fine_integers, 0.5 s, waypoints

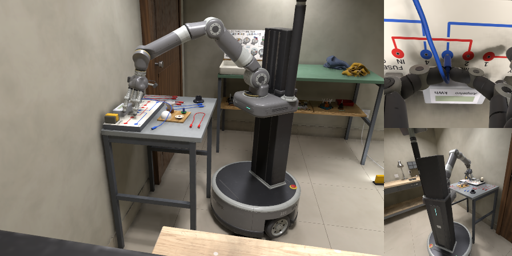R 738 -159 871, 17 -10 -98, 59 81 2, 3, tips 0 -15 158, 30 95 176, 0 12 161, -30 94 176. Base. Camera 1102 1380 1396, -38 -84 -39, -91 42 -1
73788,-15915,87116,9191,28046,-625,346,0,-1453,15849,3035,9480,17590,0,1223,16113,-3034,9420,17629,0,0,0

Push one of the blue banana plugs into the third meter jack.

73728,-15928,85273,9199,28086,-621,0,0,532,14463,3034,9436,17635,0,-1897,13719,-3034,9515,17631,0,0,-4
